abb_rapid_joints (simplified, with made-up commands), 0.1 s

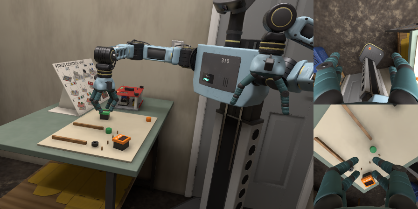R joints 93 49 -94 91 -88 88 40, 516 -244 936, -1 0 -100, -100 -3 1, 30, tips 19 -23 131, 19 23 131, -19 23 131, -19 -23 131. L joints 132 85 -99 133 -63 111 -9, 301 301 1091, 0 0 -100, 48 -88 0, 112, tips 19 66 131, 19 -66 131, -19 -66 131, -19 66 131. Torso joints 671. Base. Camera 894 606 1237, -59 -76 -28, -80 59 9
T_ROB_R: MoveAbsJ [93.1,49.3,-94.4,91.1,-87.6,88.2,40.0], v10, fine, tool0;
T_ROB_R: g_MoveTo 30.1;
T_ROB_R: Set_thumb [18.5,-23.4,131.0];
T_ROB_R: Set_index [18.6,22.8,131.2];
T_ROB_R: Set_middle [-18.6,22.5,131.3];
T_ROB_R: Set_ring [-18.6,-22.6,131.2];
T_ROB_L: MoveAbsJ [132.4,85.4,-98.7,133.3,-63.3,111.3,-8.8], v10, fine, tool0;
T_ROB_L: g_MoveTo 111.7;
T_ROB_L: Set_thumb [18.6,66.1,131.1];
T_ROB_L: Set_index [18.6,-66.1,131.0];
T_ROB_L: Set_middle [-18.6,-66.1,131.0];
T_ROB_L: Set_ring [-18.6,66.1,131.0];
Set_torso [670.5];
Set_base [0.0,0.0,0.0];

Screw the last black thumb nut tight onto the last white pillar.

T_ROB_R: MoveAbsJ [90.2,36.0,-94.3,77.0,-88.9,85.6,17.8], v600, fine, tool0;
T_ROB_R: g_MoveTo 30.0;
T_ROB_R: Set_thumb [18.5,-22.7,131.7];
T_ROB_R: Set_index [18.6,23.4,131.5];
T_ROB_R: Set_middle [-18.6,22.8,131.3];
T_ROB_R: Set_ring [-18.6,-22.8,131.3];
T_ROB_L: MoveAbsJ [132.4,85.4,-98.7,133.2,-63.3,111.3,-8.9], v10, fine, tool0;
